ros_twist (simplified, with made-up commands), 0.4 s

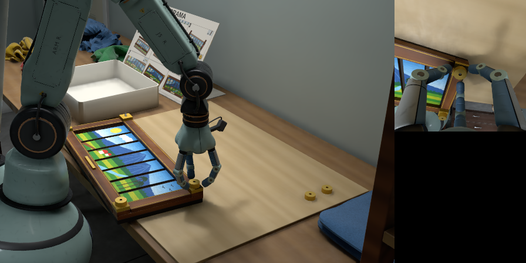R 265 -155 868, -1 0 -100, -31 -95 0, 38, tips 0 -27 147, 23 13 146, -23 14 147. Base. Camera -397 -1140 1561, 51 75 -43, 83 -55 2

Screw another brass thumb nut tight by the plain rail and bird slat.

twist: {linear: {x: 0.000, y: 0.000, z: 0.000}, angular: {x: 0.00, y: 0.00, z: 0.00}}
gripper: {position: 0.027}
thumb: {thumb_x: 0.000, thumb_y: 0.015, thumb_z: 0.000}
index: {index_x: -0.011, index_y: -0.005, index_z: 0.002}
middle: {middle_x: 0.012, middle_y: -0.007, middle_z: 0.000}
cmd_vel: {linear: {x: 0.000, y: 0.000}, angular: {z: 0.000}}
